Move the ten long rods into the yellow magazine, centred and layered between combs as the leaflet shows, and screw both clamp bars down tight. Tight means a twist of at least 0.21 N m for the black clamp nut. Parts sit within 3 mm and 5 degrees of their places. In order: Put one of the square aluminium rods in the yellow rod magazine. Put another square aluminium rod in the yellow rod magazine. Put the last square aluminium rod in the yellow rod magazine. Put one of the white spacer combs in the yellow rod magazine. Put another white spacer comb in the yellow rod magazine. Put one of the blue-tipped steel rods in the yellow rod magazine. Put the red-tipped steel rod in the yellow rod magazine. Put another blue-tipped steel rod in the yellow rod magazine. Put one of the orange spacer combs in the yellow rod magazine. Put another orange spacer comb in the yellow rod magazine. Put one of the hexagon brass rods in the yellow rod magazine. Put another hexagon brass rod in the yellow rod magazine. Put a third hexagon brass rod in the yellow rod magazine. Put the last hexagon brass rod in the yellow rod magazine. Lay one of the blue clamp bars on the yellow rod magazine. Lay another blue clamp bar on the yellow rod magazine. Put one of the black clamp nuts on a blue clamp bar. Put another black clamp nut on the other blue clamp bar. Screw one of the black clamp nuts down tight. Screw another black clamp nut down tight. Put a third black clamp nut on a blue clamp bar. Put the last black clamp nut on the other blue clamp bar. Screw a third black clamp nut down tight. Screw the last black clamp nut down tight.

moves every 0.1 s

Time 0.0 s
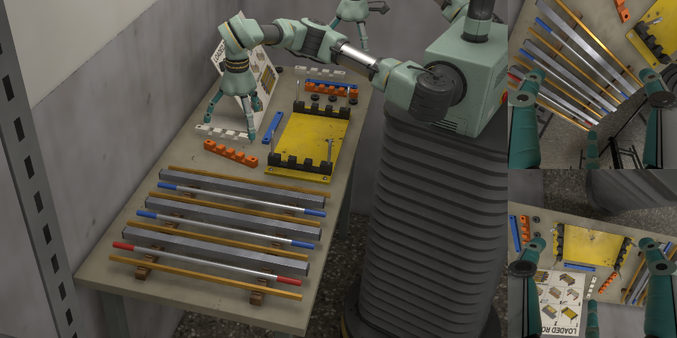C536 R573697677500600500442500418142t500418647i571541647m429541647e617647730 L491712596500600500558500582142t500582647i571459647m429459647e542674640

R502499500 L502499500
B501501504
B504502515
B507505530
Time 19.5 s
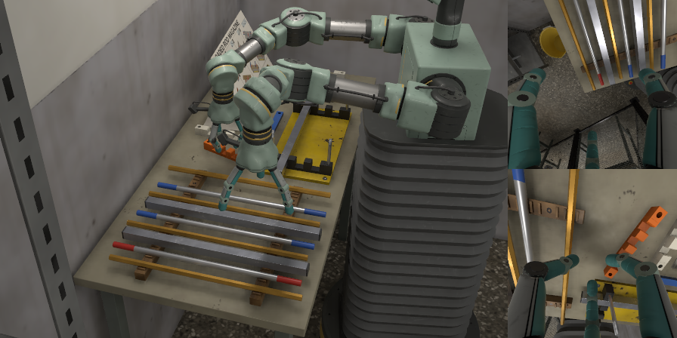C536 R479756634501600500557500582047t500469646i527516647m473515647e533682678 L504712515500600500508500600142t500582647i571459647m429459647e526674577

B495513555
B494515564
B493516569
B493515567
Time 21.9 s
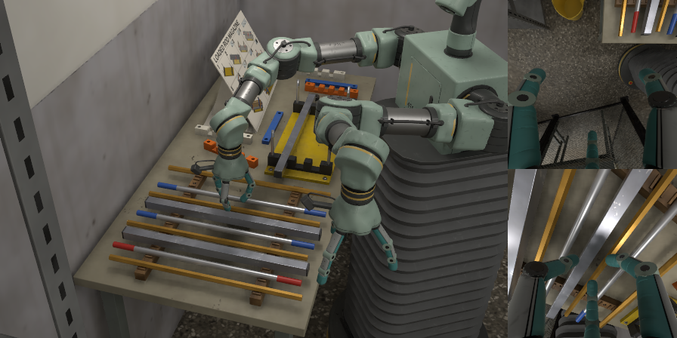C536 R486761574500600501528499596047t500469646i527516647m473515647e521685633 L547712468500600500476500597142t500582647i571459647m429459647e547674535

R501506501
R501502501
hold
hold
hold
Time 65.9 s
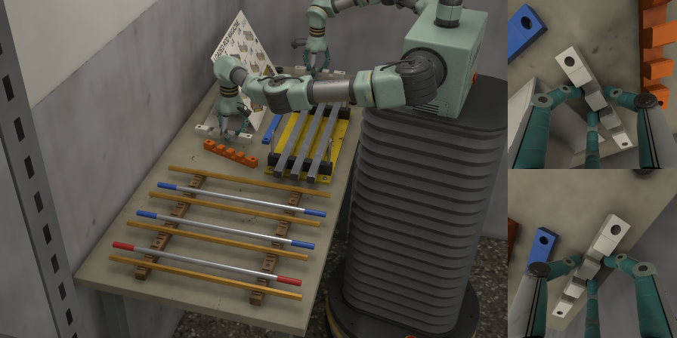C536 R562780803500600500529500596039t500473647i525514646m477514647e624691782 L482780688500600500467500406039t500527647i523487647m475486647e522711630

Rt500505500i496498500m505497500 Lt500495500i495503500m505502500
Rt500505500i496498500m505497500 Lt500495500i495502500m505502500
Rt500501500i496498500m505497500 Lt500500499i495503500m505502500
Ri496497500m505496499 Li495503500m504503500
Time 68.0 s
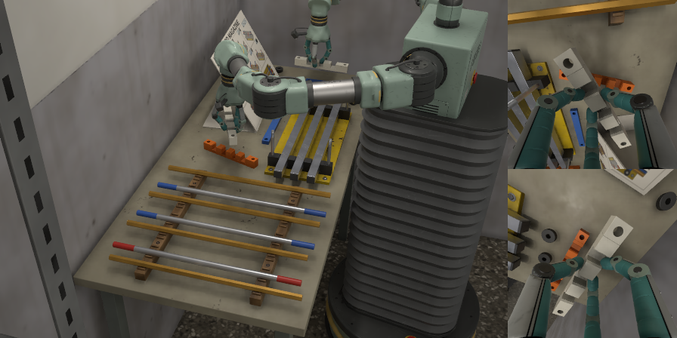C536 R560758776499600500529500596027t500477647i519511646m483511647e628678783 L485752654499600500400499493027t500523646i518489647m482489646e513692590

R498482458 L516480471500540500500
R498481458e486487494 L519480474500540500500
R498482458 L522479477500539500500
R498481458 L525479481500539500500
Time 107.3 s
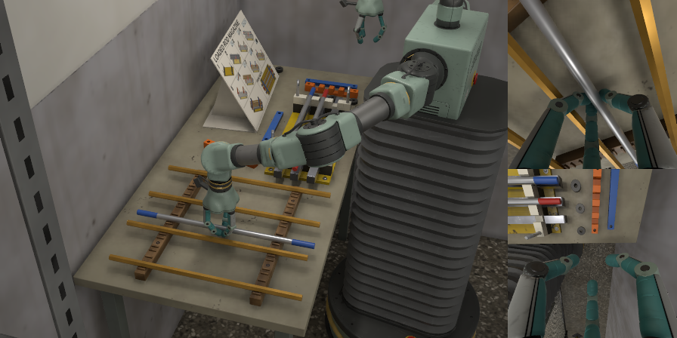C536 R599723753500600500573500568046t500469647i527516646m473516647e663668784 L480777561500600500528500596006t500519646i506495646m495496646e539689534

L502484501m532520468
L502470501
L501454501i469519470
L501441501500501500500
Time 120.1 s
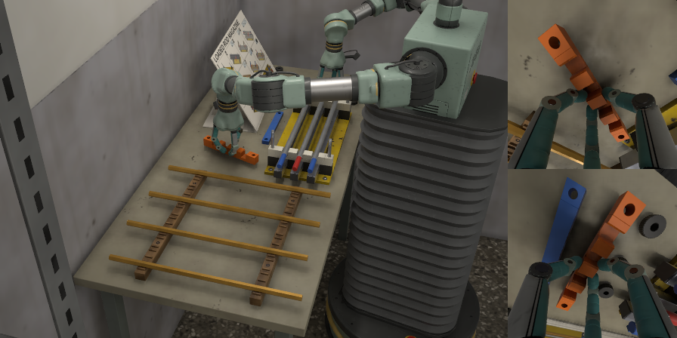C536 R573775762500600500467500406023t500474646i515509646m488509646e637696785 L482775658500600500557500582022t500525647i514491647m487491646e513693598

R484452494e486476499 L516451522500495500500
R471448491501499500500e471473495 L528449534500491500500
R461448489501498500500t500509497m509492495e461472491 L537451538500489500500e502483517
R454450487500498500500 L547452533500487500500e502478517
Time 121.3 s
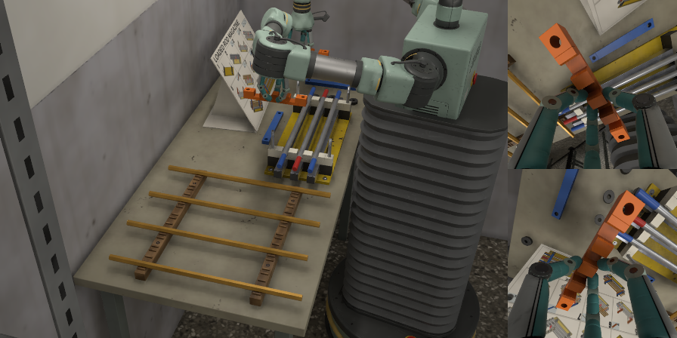C536 R542736754499600500471499404023t500474647i515508646m488508646e610674776 L518737672499600500528500596022t500526647i514492647m487492646e515670602

R500497499
hold
hold
Rt500510496m507491495 Li492509495
B493505500
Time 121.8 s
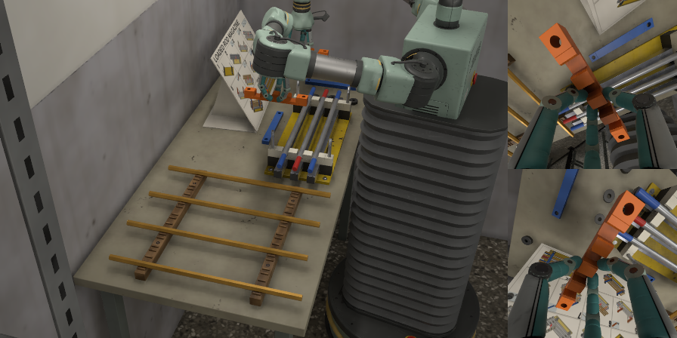C536 R542736754499600500471499404023t500474647i515508646m488508646e610674775 L518736672499600500528500596022t500526647i514492647m487492646e515670602

B482513500
R503496496501500500500 B469523499
Lt500489496m507508496 B460530499
B454534499
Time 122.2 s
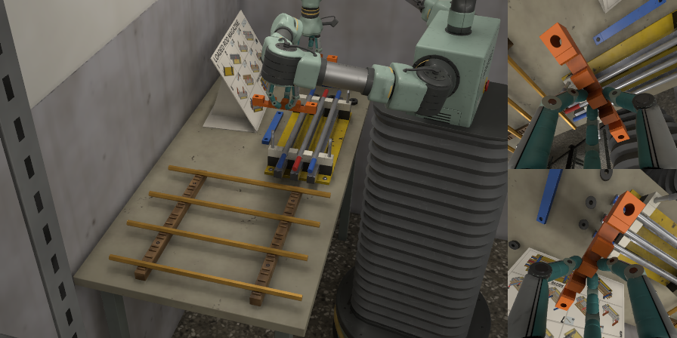C536 R550736739499600500471500404023t500474647i515508646m488508646e617674763 L526736657499600500529501596022t500526647i514492647m487492646e521670589

Ri493493496 B453535499
B456532499
B464526499
B475518500
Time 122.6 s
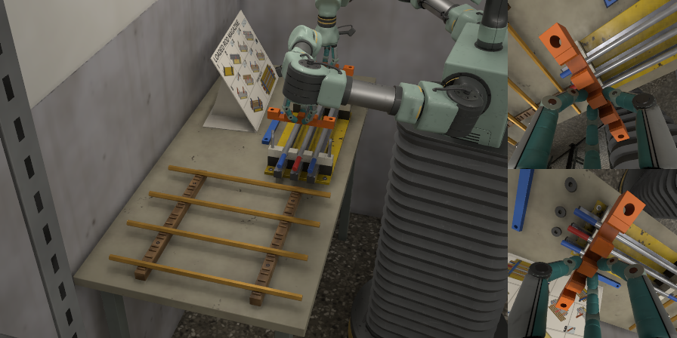C536 R560735719499600501471500404023t500474647i515508646m488508646e627674743 L536736638499600500529500596022t500526647i514492647m487492647e531670571

B488509500
hold
Ri494493496m506491496
hold
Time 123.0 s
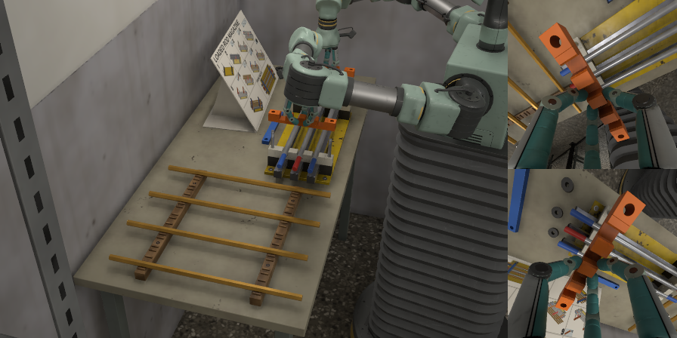C536 R560737720500600500471500404023t500474647i515508646m487508646e628674739 L536737638500600499529501596022t500526647i514492647m487492647e533670568

hold
R504495495 Li493509496m506508496
hold
hold
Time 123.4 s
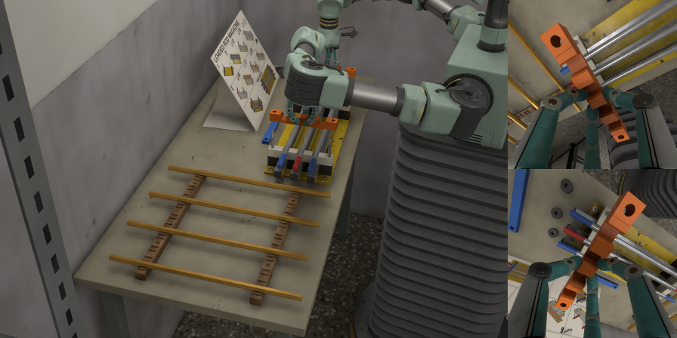C536 R561736718499600500471500404023t500474647i515508646m487508647e629674740 L537736637499600500529500596023t500526647i515492647m487492647e533670567

hold
hold
hold
hold
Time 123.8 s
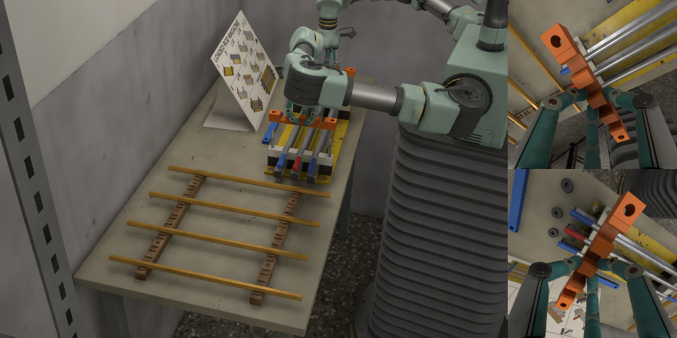C536 R561737719499600500471500404023t500474647i515508646m487508647e629674740 L537737637499600500529500596023t500526647i515492647m487492647e533670567

R501505498 L501505498
R500512499500499500500 L499512498
R500515499 L499515498
R500510499t500511496i495492496m506492496 L499511499
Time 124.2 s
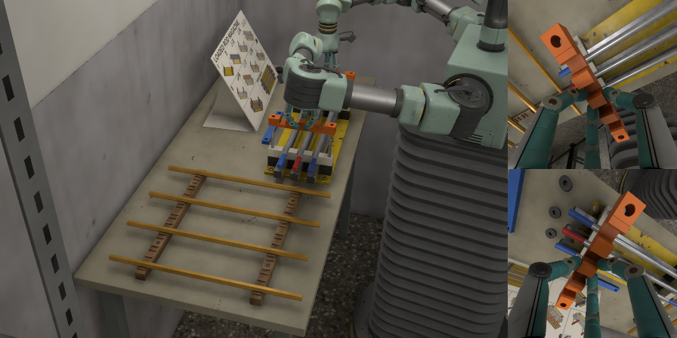C536 R561740719500600500472500404023t500474647i515508646m487508647e628676740 L536740637499600500529500596023t500526647i515492647m487492647e533672567

R500504499
hold
hold
hold
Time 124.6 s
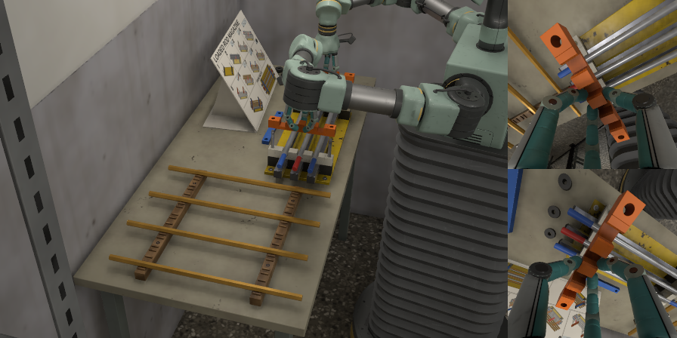C536 R560742719499600500472500404023t500474647i515508646m487508647e628677740 L536742637499600500529500596023t500526647i515492647m487492647e532673567

hold
R501499499
hold
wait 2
R500501498 L501502499
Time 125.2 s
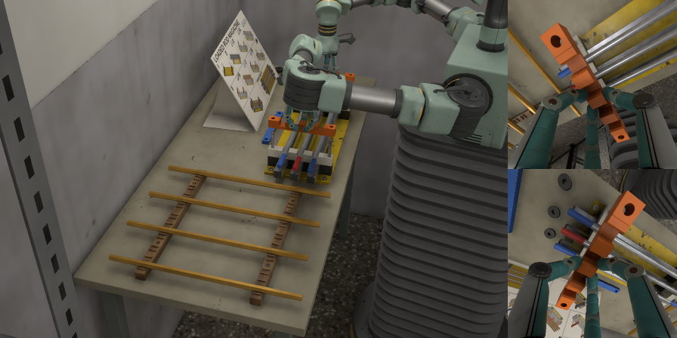C536 R560742719500600500472500404023t500474647i515508646m487508647e628677740 L536742637499600500529500596023t500526647i515492647m487492647e532673567

R499505497 L501506499499500501500
R499507497 L501508499
R500506498 L500507499
R501506499 L501506499
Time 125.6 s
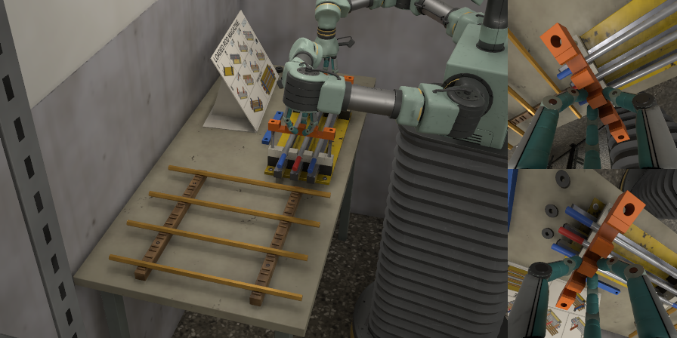C536 R560745718500600500472500404023t500474647i515508646m487508647e627679740 L536745637499600499529502596023t500526647i515492647m487492647e532675568

R501506499 L501506499500500500500
R501505499 L501505499
R501504499 L501504499
L501502499
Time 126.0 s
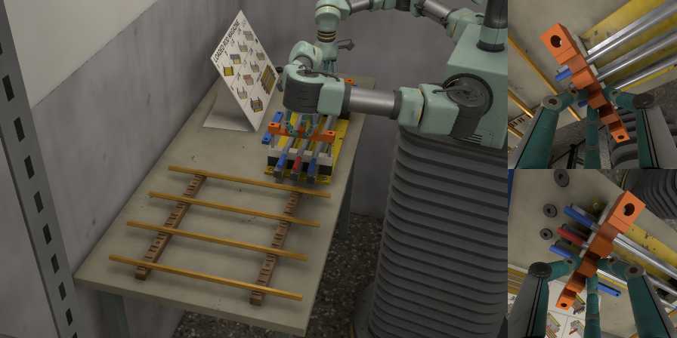C536 R560747718500600500472500404023t500474647i515508646m487508647e627680740 L536747637499600499529502596023t500526647i515492647m487492647e532676568

hold
hold
hold
R501504498500500501500 L501505498
R501512498 L501512498
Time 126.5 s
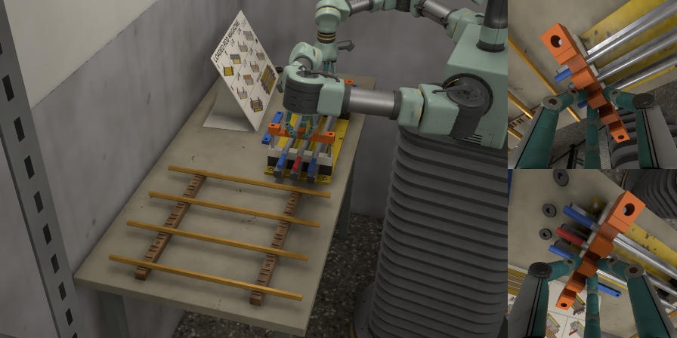C536 R560748718499600500472500404023t500474647i515508646m487508647e627681740 L536749637499600499529502596023t500526647i515492647m487492647e532677568

R501521499 L501521498
R501526499 L501526499
R501524499 L501525500
R501520499 L501520499
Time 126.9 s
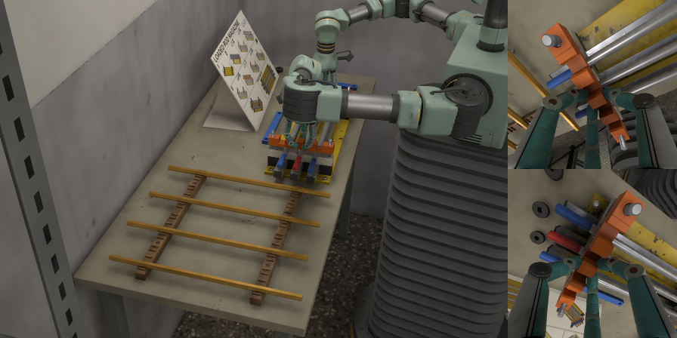C536 R560757718499600500472500404023t500474647i515508646m487508647e627686740 L536757637499600498529502596023t500526647i515492647m487492647e532683569

R501512499 L501512499
R501507499 L502507498
L501502499
R501500499 L501500499
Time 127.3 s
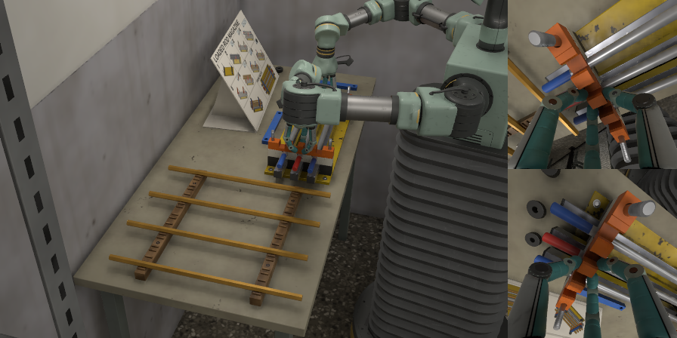C536 R560761718499600500472499404023t500474647i515508646m487508647e627689740 L536761637499600499529502596023t500526647i514492647m487492647e531685569

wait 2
R501499499t500506498i498496498m503496498 Lt500494498i496505498m503504498
Rt500501500i499500500m500500501 Lt500499500i499500500m500500501
Rt500498500i501501500m499501500 Lt500502500i501499500m499499500
Rt500497500i502501500m498501500 Lt500503500i502499500m498499500
Rt500496500i504502500m497502500 Lt500504499i503498499m497498499
Rt500493500i510505500m489506500 Lt500507500i510494500m489494500
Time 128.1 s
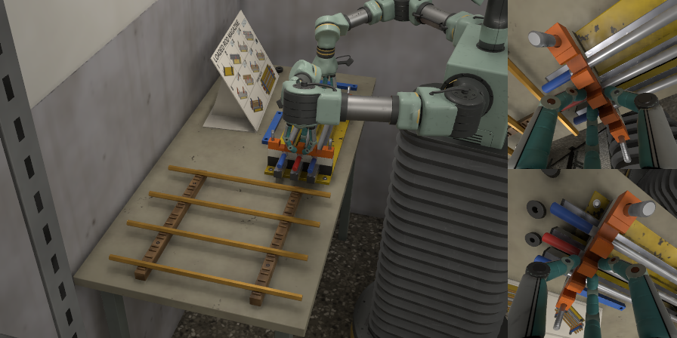C536 R560761718499600500472500404029t500470647i517509646m485509647e627689740 L536761637499600499529502596028t500530647i517491647m485491647e531685569

Rt500495500i510506501m488507500 Li511494500m488493500
Rt500500499 Lt500501500m491495500
Rt500503500 Lt500497500
Ri501501500
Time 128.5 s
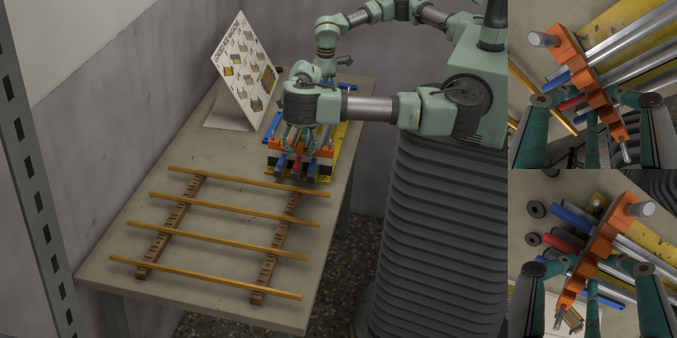C536 R560761718499600500472500404046t500467646i527515647m474516647e627689740 L536761637499600499529502596047t500533647i527485647m474485647e531685569

R500492499 L501493499
R500480499 L501483499i500500499
R502463499500501500500 L498469499498500501500t500495500i494503499m504503500
R505446499500502500500 L494457497496500501500
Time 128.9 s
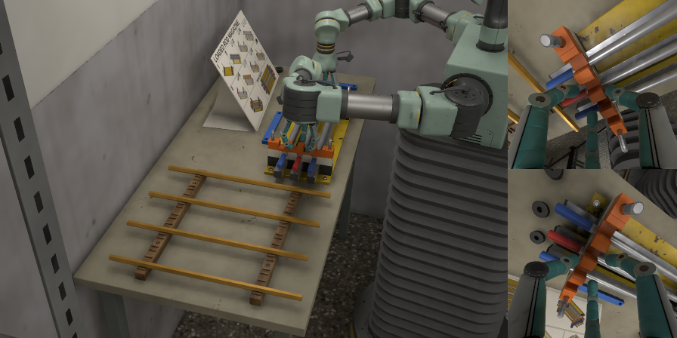C536 R560755718499600500472500404046t500469647i527515647m473516647e627686740 L536756637499600498529502596044t500530647i526485647m474485647e532682569

R518442499500503500500 L480459492493500502500t500495500m505503500
R539449499500504500500 L460475484490499502500t500497499i497502499m504502499
R559462498500505499500 L443491478488499503500t500493498i493504498m508504497
R570471498500505499500 L436498476487500504500t500498499i498501499m502501499
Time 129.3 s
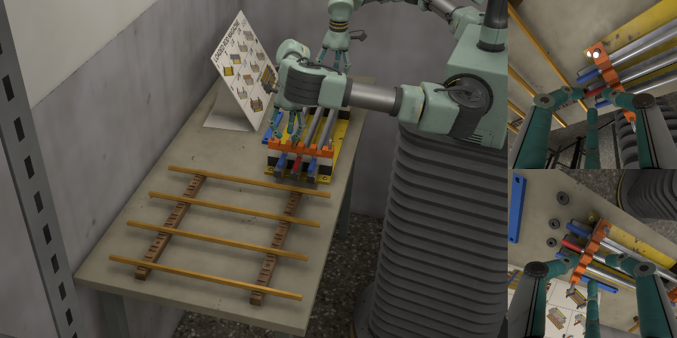C536 R572737718498600500467500406046t500469647i527515647m473516647e638675744 L523746632496599487528514595030t500524646i520489646m480489646e533672571

R574476498500505499500 L437504477486500504500t500496499i496502498m505503498
R576478499500505499500 L440512477485500505500t500503502i503498502m497498502
R573480499500505499500 L453525482486500505500t500503501
R568481498500505499500 L472538487488501504500t500503501
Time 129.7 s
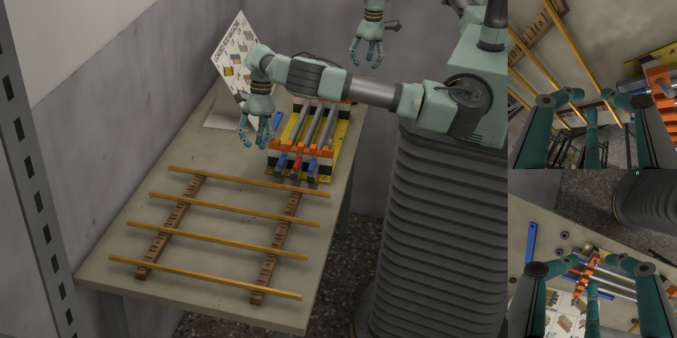C536 R598729718498600501461500408046t500469647i527515647m473516647e662673750 L501750624492595469526532591030t500524646i520488646m481489646e534673580

R557484498499504499500 L488541491491501503500
R544487498499503499500 L496536492
R530491498 L498524492
R519493498500501498500 L499515494
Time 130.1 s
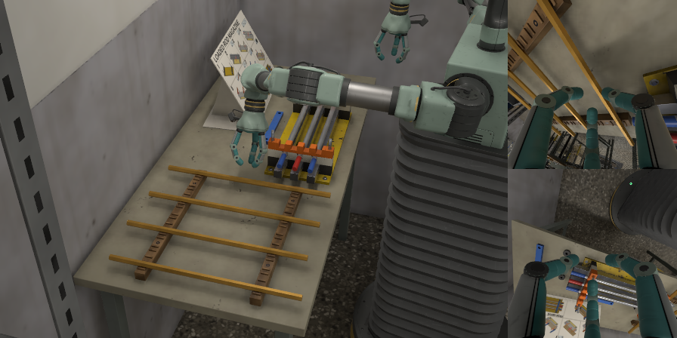C536 R616724717498600500457499410046t500469647i527515647m473516647e678675750 L497763621489592462526540588032t500525647i521488647m479488647e534682585

R510496498 L500507495
hold
R502499499
L501499499
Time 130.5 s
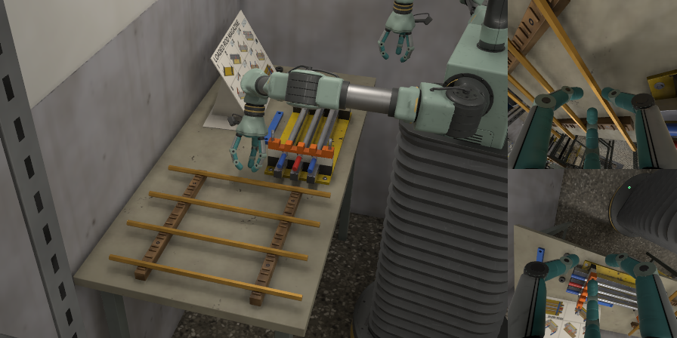C536 R618723717500600500457500410046t500469647i527515647m473516647e680675750 L497765620489592462526540588032t500525647i521488647m479488647e534683584

hold
hold
L500508494
L499517490
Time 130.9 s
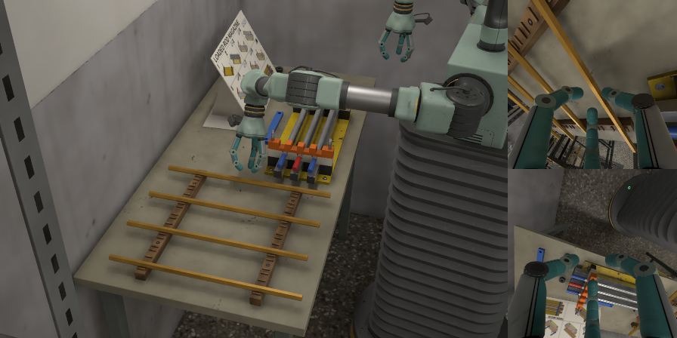C536 R619723717500600500457500410046t500469647i527515647m473516647e680675750 L497767619489592462526539588032t500525647i521488647m479488647e534684584

L498523488
L498522489
L498516491
L499510494
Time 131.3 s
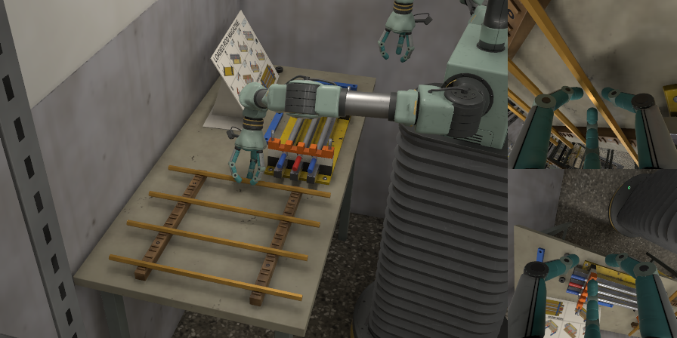C536 R619723717500600500457500410046t500469647i527515647m473516647e680675750 L496775616489592462526540588032t500525647i521488647m479488647e533689582

L500503497501500501500
L501500498
hold
Lt500496500i496503500m504503500
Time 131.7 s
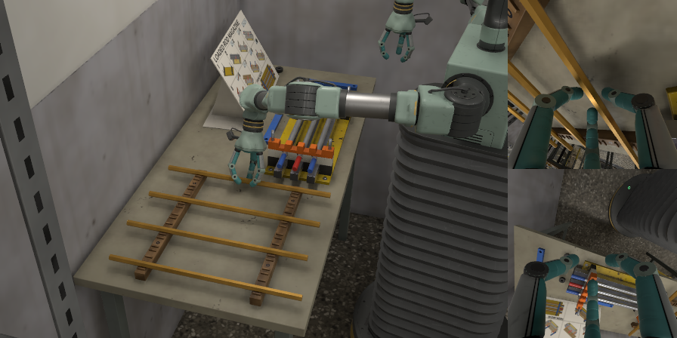C536 R619723717500600500457500410046t500469647i527515647m473516647e680675750 L496775616488592463526539588032t500525647i521488647m479488647e533690581

Lt500495500i495503500m505503500
Lt500495500i495503500
Lt500495500i495503500m505503500
Lt500495500i495503500m505503500
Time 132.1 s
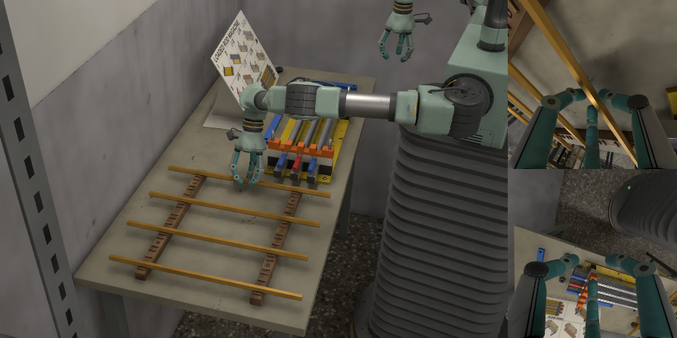C536 R619723717500600500457500410046t500469647i527515647m473516647e680675750 L496775616488592463526539588020t500519647i515491647m485491647e533690581

Lt500500499i494503500m505503500
Lt500501499i494504499m506504499
Li493505499m506504499
Li494505499m506504499
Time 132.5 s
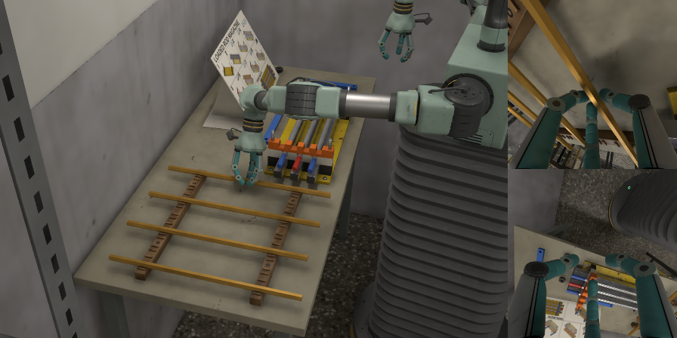C536 R619723717500600500457500410046t500469647i527515647m473516647e680675750 L496775615488592463526539588014t500521647i510493648m490493648e533690581

Li494505499m506504499
Li494505498m506505499
Lt500494498i491507494m508506495
Lt500483492i478515483m520514484
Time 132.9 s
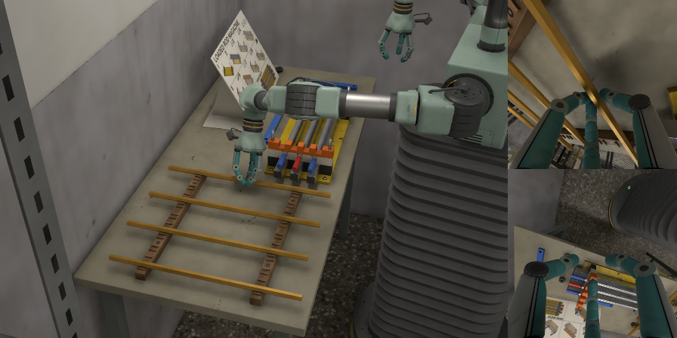C536 R619723717500600500457500410046t500469647i527515647m473516647e680675750 L496775615488592463526539588009t500520647i506494647m494494647e533690581

Lt500473485i469520471m530519472
L501497500t500471482i468521468m531520469
L501487499i467521468m531520469
L501474499t500472483
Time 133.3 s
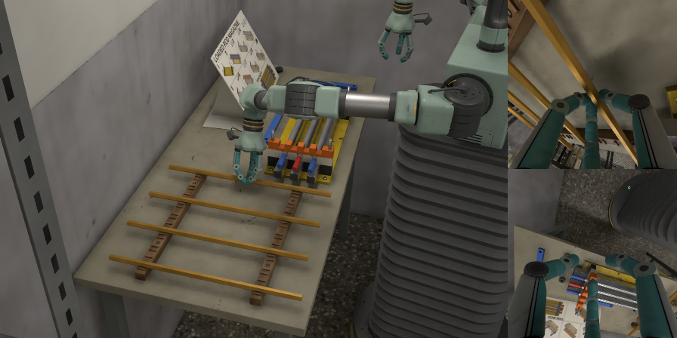C536 R618723717500600500457500410046t500469647i527515647m473516647e680675750 L496774616489592462526539588006t500519646i505496646m495496646e533689581

R501498498 L500455499
L502441500
L503434501500501500500
L507435503501503499500
